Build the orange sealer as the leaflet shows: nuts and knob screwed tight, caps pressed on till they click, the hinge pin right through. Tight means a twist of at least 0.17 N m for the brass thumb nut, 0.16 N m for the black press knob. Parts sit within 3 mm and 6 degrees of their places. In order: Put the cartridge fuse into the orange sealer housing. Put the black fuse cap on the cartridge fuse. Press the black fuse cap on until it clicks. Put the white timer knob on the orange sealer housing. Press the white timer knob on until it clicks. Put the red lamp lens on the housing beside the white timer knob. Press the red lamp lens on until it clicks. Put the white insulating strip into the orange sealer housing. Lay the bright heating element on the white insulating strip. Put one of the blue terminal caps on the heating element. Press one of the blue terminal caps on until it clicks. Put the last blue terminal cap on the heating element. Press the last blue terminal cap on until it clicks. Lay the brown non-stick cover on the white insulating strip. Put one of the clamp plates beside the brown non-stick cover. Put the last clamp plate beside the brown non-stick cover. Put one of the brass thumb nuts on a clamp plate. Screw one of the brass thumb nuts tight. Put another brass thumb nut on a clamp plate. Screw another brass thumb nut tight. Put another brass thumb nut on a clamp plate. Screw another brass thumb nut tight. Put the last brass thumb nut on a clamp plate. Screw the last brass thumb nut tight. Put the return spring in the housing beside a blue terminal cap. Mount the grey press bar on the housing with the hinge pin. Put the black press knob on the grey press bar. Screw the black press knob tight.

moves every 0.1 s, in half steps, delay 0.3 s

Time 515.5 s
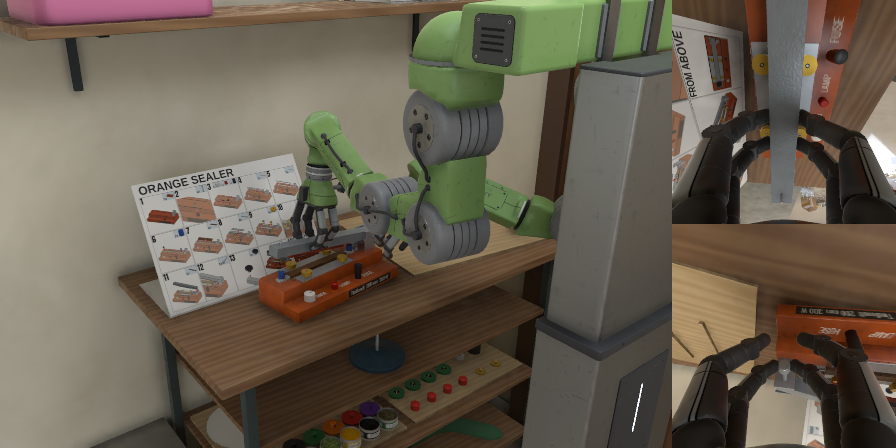C523 R531654590474586544428514432028t518478647i518522647m482513648r482487648e618618538 L485646578490599490568500427023t518519646i518480645m482480646r482519646e524601516

R495498507
R493498508
R493498508
R492498506
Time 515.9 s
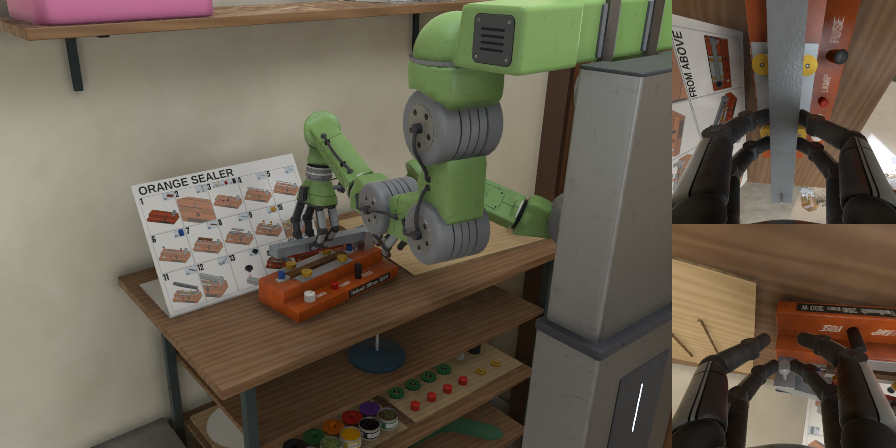C523 R530654592474586544428514432028t518478647i518522647m482513648r482487648e617618538 L485646578490599490568500427023t518519646i518480645m482480646r482519646e524601516

R492498506
R495498507
R495500507
R495500507
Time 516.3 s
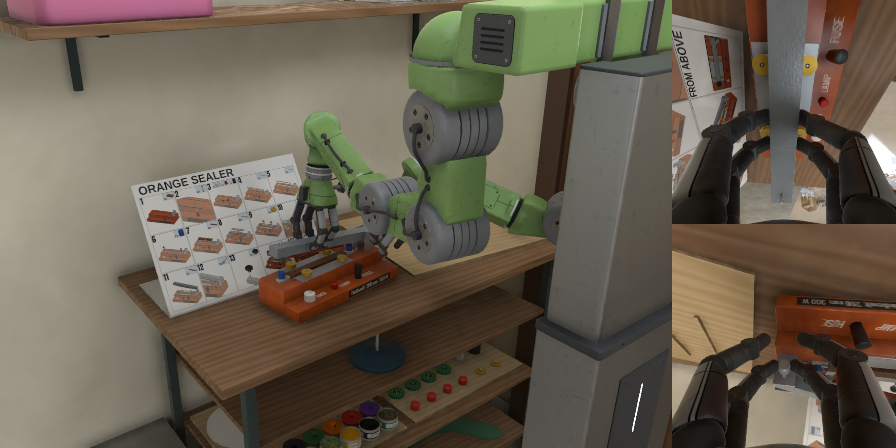C523 R528654593474586544428514432028t518478647i518522647m482513648r482487648e615618539 L485646578490599490568500427023t518519646i518480645m482480646r482519646e524601516

R495498504
R497498502
R498498501
R500498503
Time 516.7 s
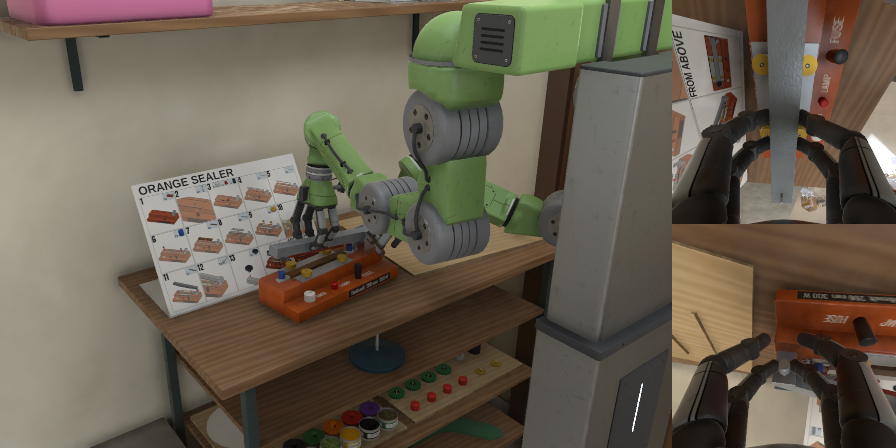C523 R527655595474586544428514432028t518478647i518522647m482513648r482487648e613618540 L485646578490599490568500427023t518519646i518480645m482480646r482519646e524601516

R498498504
R497500502
R497500502
R498498501
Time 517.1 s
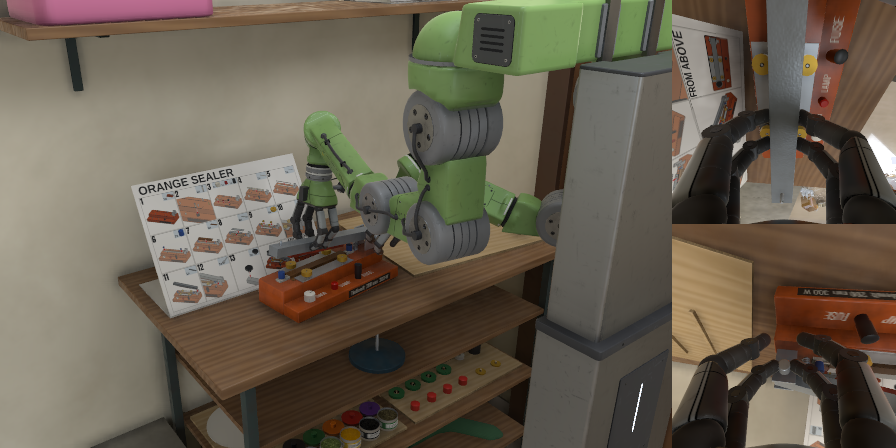C523 R526654596474586544428514432028t518478647i518522647m482513648r482487648e612618540 L485646578490599490568500427023t518519646i518480645m482480646r482519646e524601516

R497498502
R497498502
R497498502
R498498501
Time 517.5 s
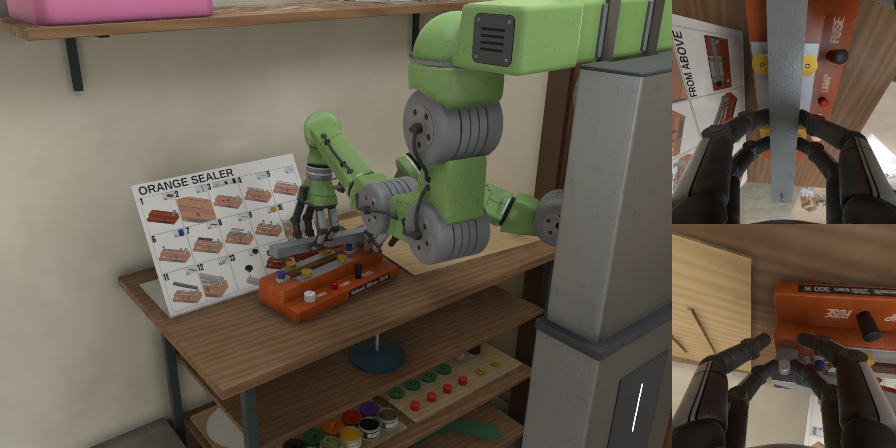C523 R525654597475586544428514432028t518478647i518522647m482513648r482487648e611618541 L485646578490599490568500427023t518519646i518480645m482480646r482519646e524601516

R498498501
hold
hold
Rm500510500r500491500
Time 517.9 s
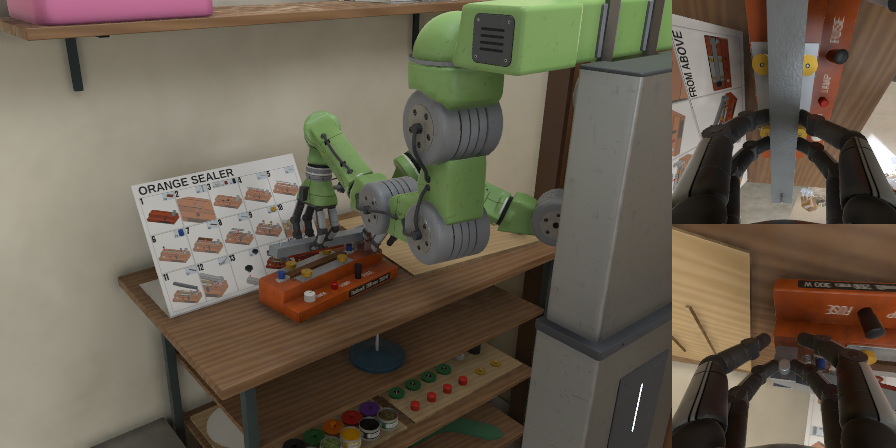C523 R524654598474586544428514432028t518478647i518522647m482513648r482487648e610618541 L485646578490599490568500427023t518519646i518480645m482480646r482519646e524601516

Rr500489500
Rm500509499r500491499
Rm500511499r500489499
R502500499m500504499r500496499
Rm500501500r500499500
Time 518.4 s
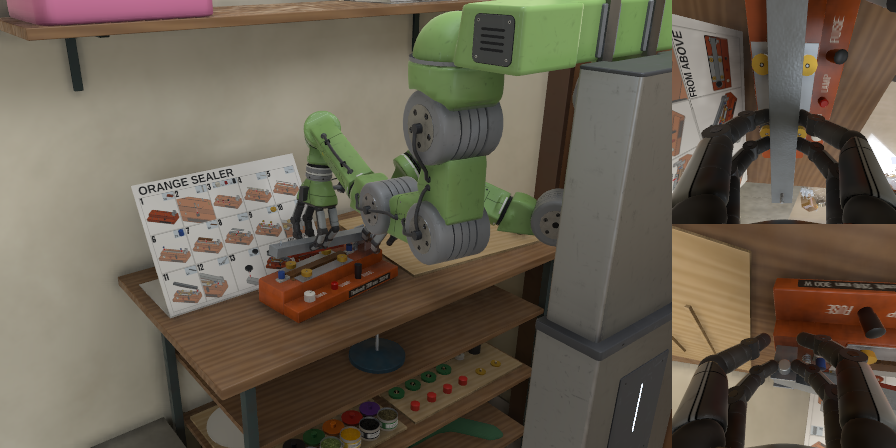C523 R524654598474586544428514432028t518478647i518522647m482518648r482483648e610618541 L485646578490599490568500427023t518519646i518480645m482480646r482519646e524601516

Rm500498500r500502500
hold
hold
R509498493 L502500499502500499500t501467483i499547465r499455472
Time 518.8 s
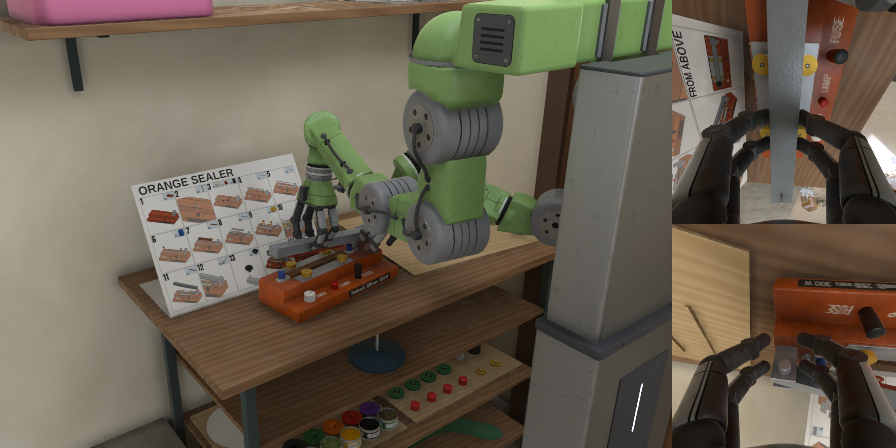C523 R524654598474586544428514432028t518478647i518522647m482525647r482475647e610618541 L485646578490599490568500427023t518519646i518480645m482480646r482519646e524601516

R514498486 L502502499503500498500
R521498478m500499499 L500502497503500498500
R521498475 L500502497503500498500
R518500484 L500504497505500496500
L500504497
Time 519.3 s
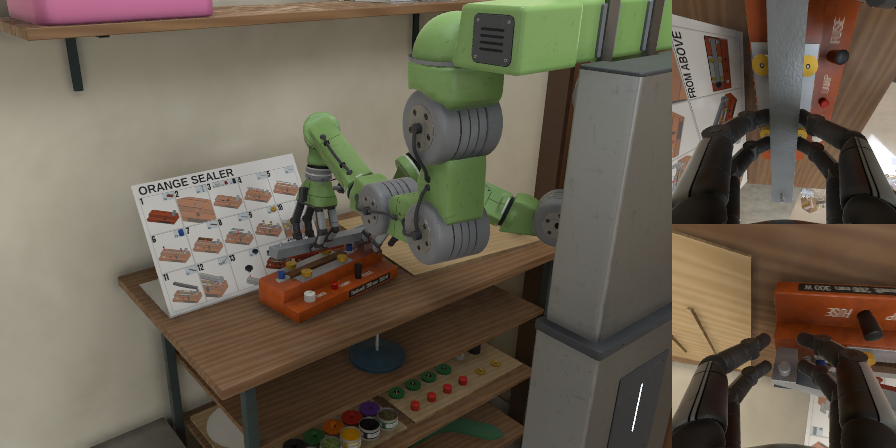C523 R525655596474586544428514432028t518478647i518522647m482524647r482477647e611618540 L485647578491599491568500427023t519519646i518480645m482480646r482519646e524601516

hold
hold
hold
L502498499
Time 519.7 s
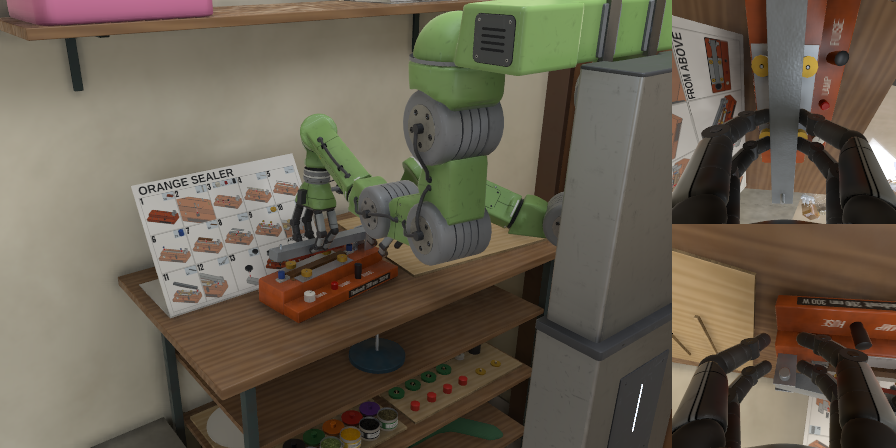C523 R529654593474586544428514432028t518478647i518522647m482523646r482477647e615618539 L485648578493600493568500427023t519519646i518480645m482481646r482519646e524602515

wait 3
L502496499
hold
L502498499
hold
Lt500468484i500545468m500545472r500456474
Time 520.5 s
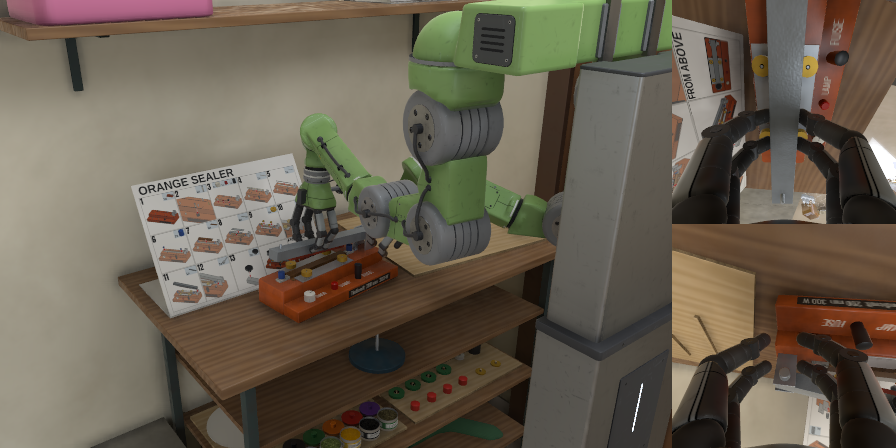C523 R528654593474586544428514432028t518478647i518522647m482523646r482477647e615618539 L485647578493599493568500427023t519519646i518480645m482481646r482519646e524602515

R502492496493500495500 L502500499500500500500t500484494i500525488m500524490r500476491
R502484496483502491500 Lt500501500i500501500m500501500r500499500
R502474496473504486500 Li500499500m500499500r500501500
R505470496465504482500 Lt500501500i500499500m500499500r500501500
R505466493460502478500 L502492499502500499500t500501500i500499500m500499500r500501500
R505464493460502478500 L502480499t500503500i500498500m500498500r500502500
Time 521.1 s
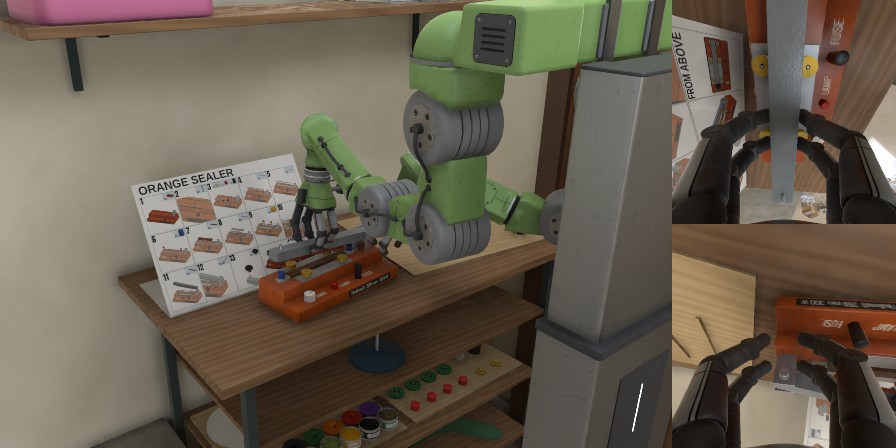C523 R529653593477589540428512431028t518478647i518522647m482523646r482477647e612616540 L485647578493599493568500427025t519520646i518480646m482480646r482520646e524602515

R505466493464504480500 L500466497506498495500t500508500i500492500m500492500r500508500
R506472495469504484500 L501454494513498487500t500508500r500508500
R505480496480502488500 L501460494513500487500t500505500i500495501r500506500
R502490496491500495500
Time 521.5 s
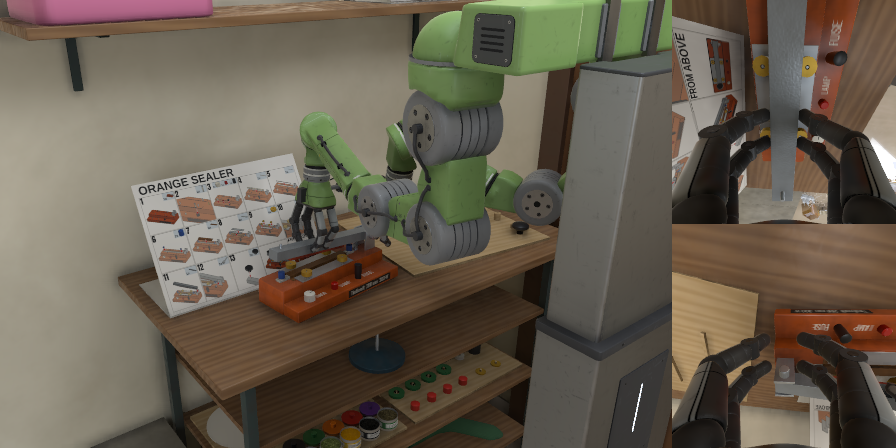C523 R530647591491598516428504431028t518478647i518522647m482523646r482477647e601607547 L485646578493600493568500427030t519523646i518477646m482477646r482523647e524601515

hold
L502498499
hold
hold
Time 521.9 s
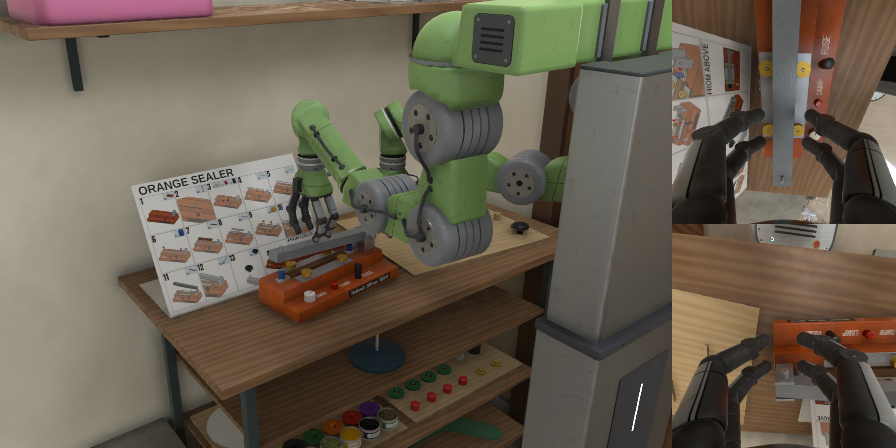C523 R530643590500600500427500432028t518478647i518522647m482523646r482477647e595600552 L485639578500600500568500427044t519530646i518470647m482470646r482530647e522599513

R504496499500498500500t500499500i500501500 L500496497
R515486506500488500500t500493500i500506500m500506500r500495499 L497478490500504500500
R529478518500476500500t500489500i500511500m500510500r500490499e509490505 L491462476500510500500e499484498
R557484536500462500500r500491500e523502507 L478466446500524500500
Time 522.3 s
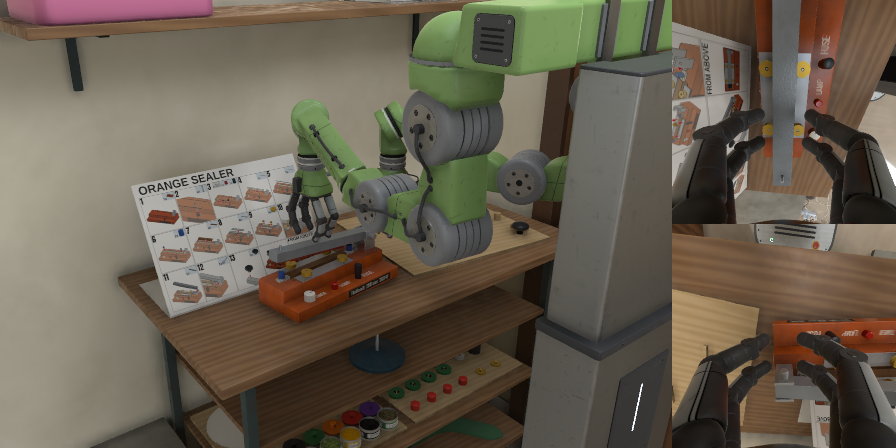C523 R530643590500600500427500432028t518478647i518522647m482523646r482477647e595600552 L485639578500600500568500427044t519530646i518470647m482470646r482530647e522599513

R585500555500450500500m500506500e536514507 L464482419500538500500e500492477
R601510566502442499500e542522508 L454494396500548500500e504492441
R604512570502438499500e537520509 L448500386500552500500e504500441
R604512573502436499500e533512512 L442502382498554501500e501502446
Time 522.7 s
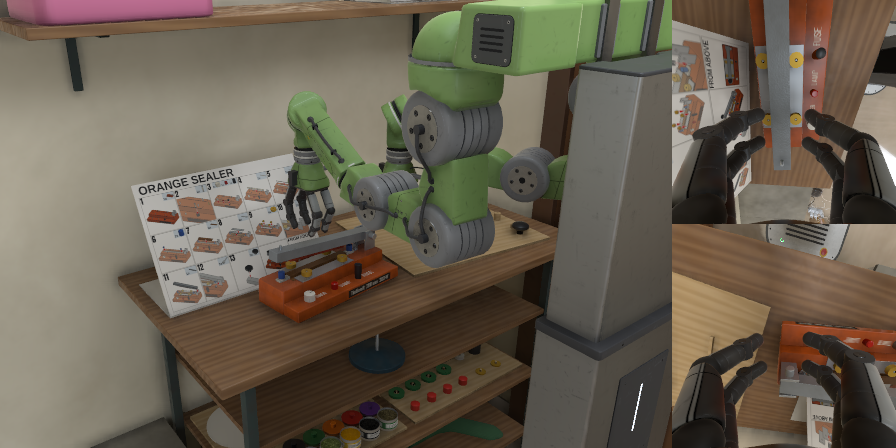C523 R536640594499600500439500421046t518469647i518531647m482530646r482470646e598599553 L482634572500600500562500421044t519530646i518470647m482470646r482530647e522596511

R604516573500434497500e528510513 L439508385497554500500e496508457
R604516576502432499500e525504516 L436512387497554500500e491506463
R602520574502432499500e523500520 L434514389497554500500e488512469
R606522572502432499500e522504521 L440516386498552501500e489520470
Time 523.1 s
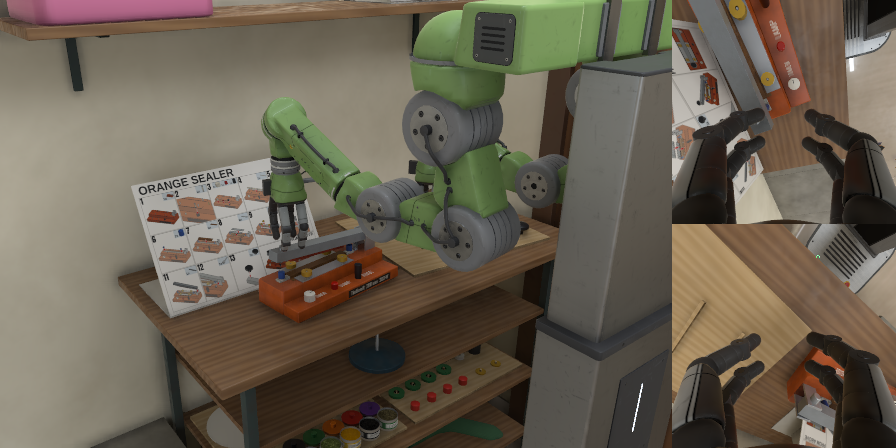C523 R557643609499600500478499402050t518467647i518533647m482533646r482468647e607603554 L472633550500600501530501405044t519530646i518471647m482470646r482530647e523597498

R606522569503432498500e521504524 L450520386498550501500e494520469
R608522568503432498500 L464520396498544501500e499514473
R609522567502434499500 L474514416497536502500
R608528565502436499500 L487508452497522502500
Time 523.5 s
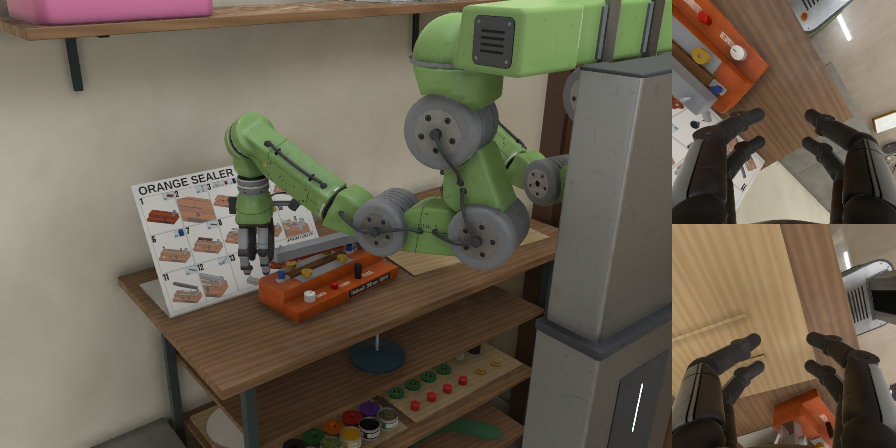C523 R579647624499600499527499404050t518467647i518533647m482533646r482468647e612604558 L458636527501600501492501400044t519530646i518471647m482470646r482530647e521600491

R608530568502436499500
R606532569503436500500
R600532568503438500500 L500500500
R581534553504448499500
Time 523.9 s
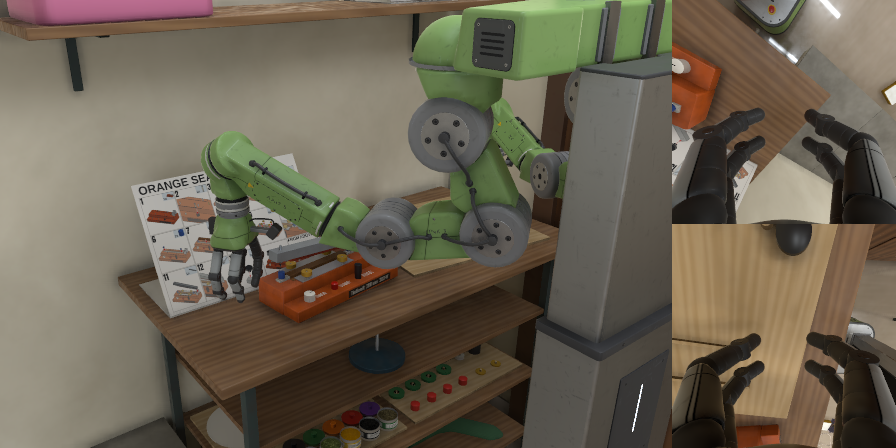C523 R600652638500600499568499427050t518467647i518533647m482533646r482468647e617602564 L453639510500600501467501405044t519530646i518471647m482470646r482530647e521601486

R557532536503460498500 L500500497500500500500
R529520518503478498500
hold
R500498500
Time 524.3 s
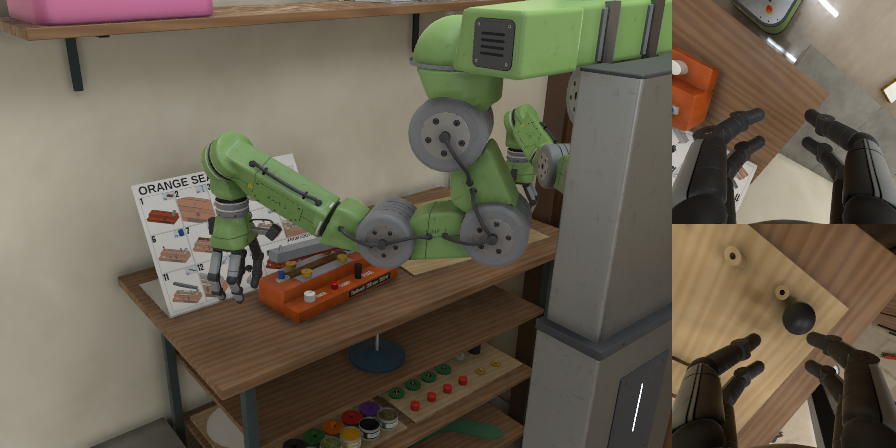C523 R620659651499600499592500462050t518467647i518533647m482533646r482468647e622601575 L452639511500600500467500406044t519530646i518471647m482470646r482530647e521601486

hold
L502498499
hold
hold
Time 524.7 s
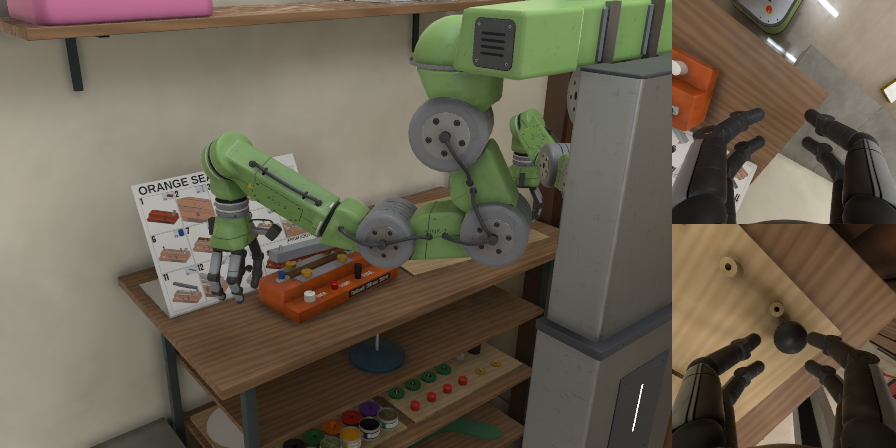C523 R624662654500600500596500471050t518467647i518533647m482533646r482468647e623601577 L452639510500600500467500406044t519530646i518471647m482470646r482530647e521601486

hold
hold
hold
hold
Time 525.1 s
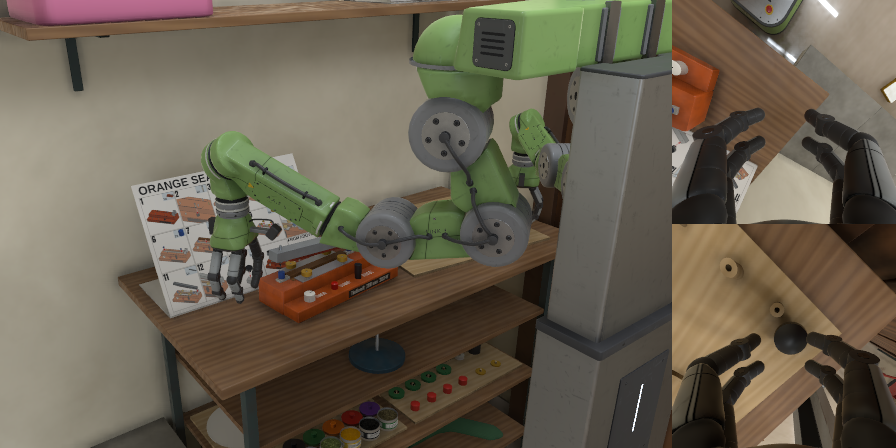C523 R624662654500600500596500471050t518467647i518533647m482533646r482468647e623602577 L453639510500600500467500406044t519530646i518471647m482470646r482530647e521601486

R511510501
R521524504
R517532502
R508532501
R503520498
hold
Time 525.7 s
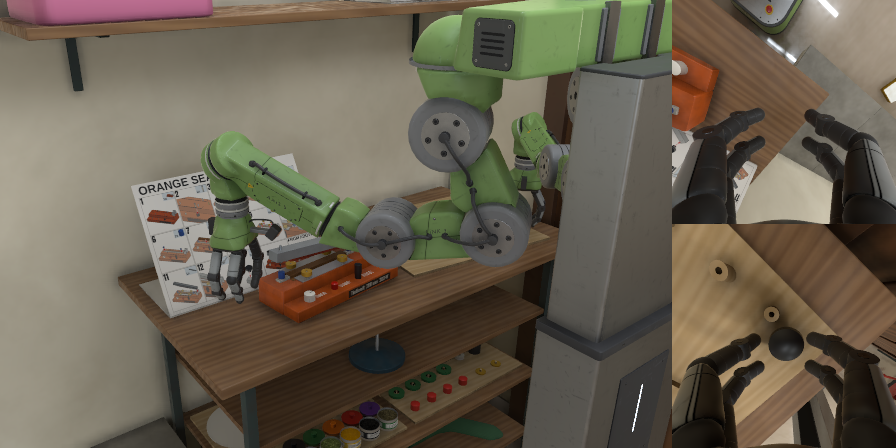C523 R626665654501600500596499471050t518467647i518533647m482533646r482468647e624602577 L452639510500600500467500406044t519530646i518471647m482470646r482530647e521601486

R500498497
hold
hold
hold
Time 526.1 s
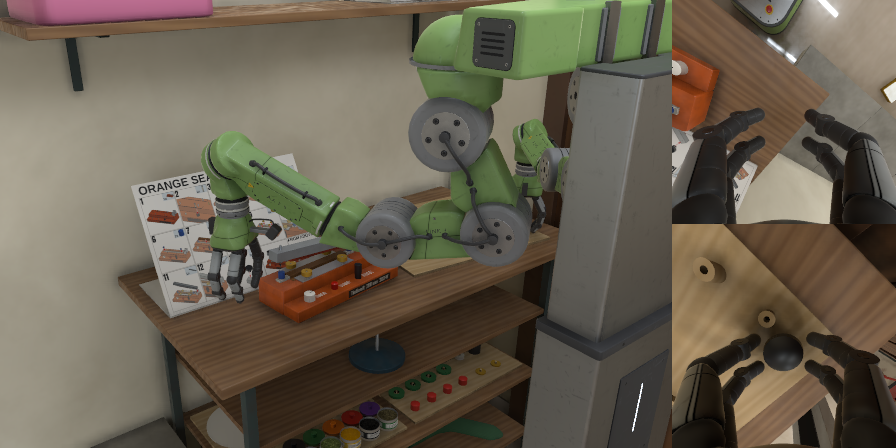C523 R627669654500600500596500471050t518467647i518533647m482533646r482468647e624604577 L452639510500600500467500406044t519530646i518471647m482470646r482530647e521601486

Rt500505500i500495500m500495500r500505500
hold
Rt500505500i500495500r500505500
Rt500505500i500495500m500495500r500506500
Rt500505500i500495500m500495500r500506500
Rt500505500i500495500r500506500
Rt500505500i500495500m500495500r500506500
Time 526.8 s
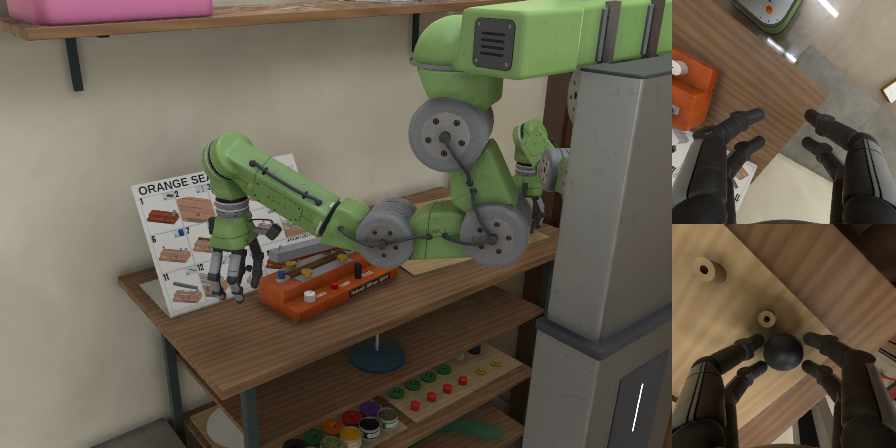C523 R627669654500600500596500471041t518472647i518529647m482529646r482472647e624604577 L452639510500600500467500406044t519530646i518471647m482470646r482530647e521601486

Rt500499500i500500499m500499500r500501500
Rt500505498i500492497m500493498r500508497
Rt500511496i500484495m500485495r500515494
hold
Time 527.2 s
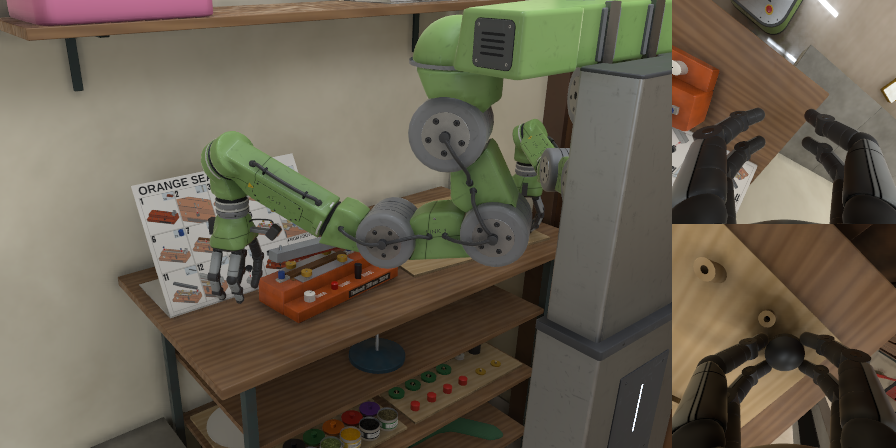C523 R627669654500600500596500471034t518476647i518526647m482524647r482477647e624604577 L452639510500600500467500406044t519530646i518471647m482470646r482530647e521601486

Rm500487496
Rr500513496
hold
hold
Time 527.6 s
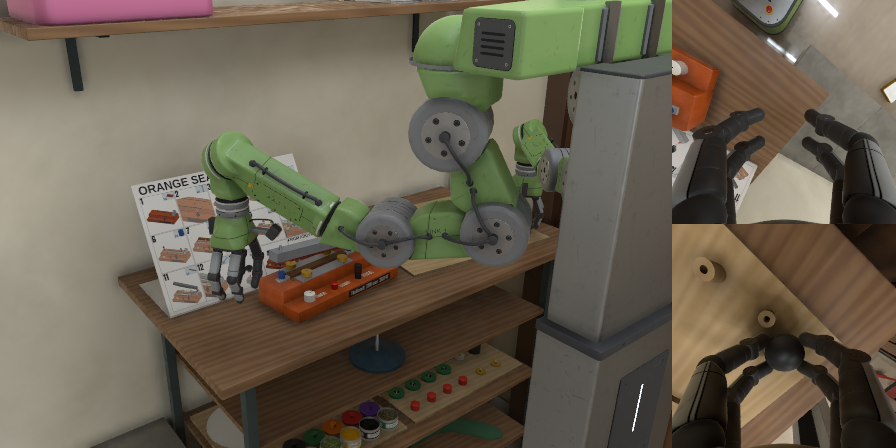C523 R627669654500600500596500471031t519477646i518524646m482522646r482479646e624604577 L453639510500600500467500406044t519530646i518471647m482470646r482530647e521601486

hold
hold
R499498498
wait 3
R491480492500498500500
R476462483500494500500
R450460469500492500500i500485496m500487496r500514496
R421466453498492501500t500511496i500483494m500485495r500516494
R402468440498492501500t500513496i500481494m500483494r500518494
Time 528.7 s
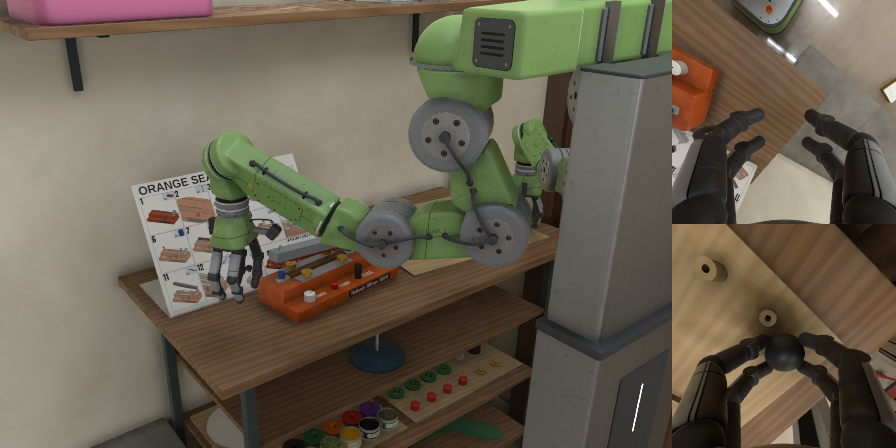C523 R626668654500600500596500471031t519477646i518524646m482522646r482479646e624604577 L453639510500600500467500406044t519530646i518471647m482470646r482530647e521601486

R392466435500492500500i500480493m500482494r500519493e471504454
R390468432498492501500e472510458
R388470433498490501500
R389470435498490501500
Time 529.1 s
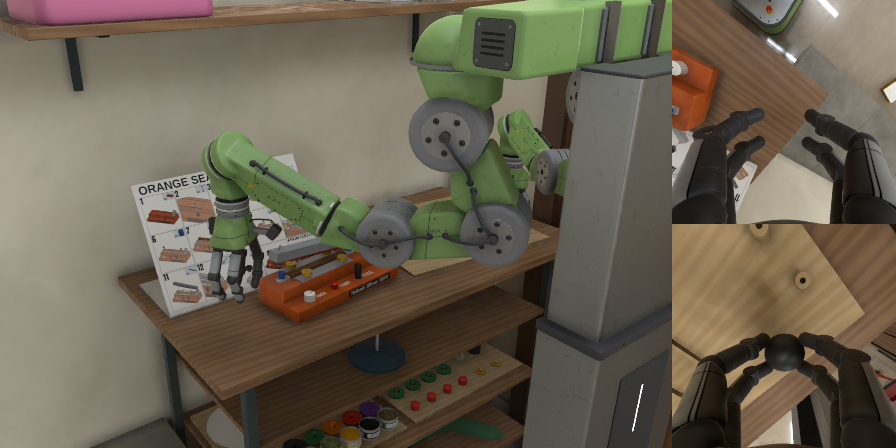C523 R611660646500600500597500477031t519478646i518524646m482522646r482479646e619603569 L453639510500600500467500406044t519530646i518471647m482470646r482530647e521601486

R388468433498490501500
R387470432498490501500
R387472432498488501500
R388472433498488501500
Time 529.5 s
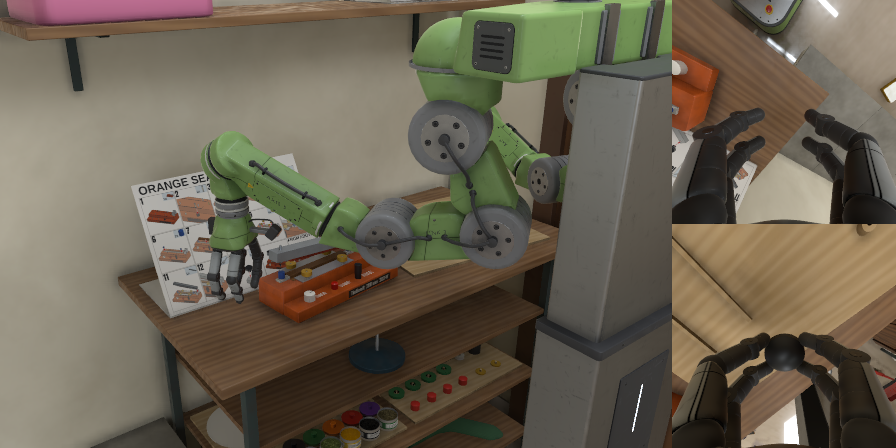C523 R588654632501600501599500483030t519478646i518524646m482522646r482479646e614604560 L452639510500600500467500406044t519530646i518471647m482470646r482530647e521601486

R388470433497490502500
R388472433498490501500
R387474432498490501500
R387474432498490501500
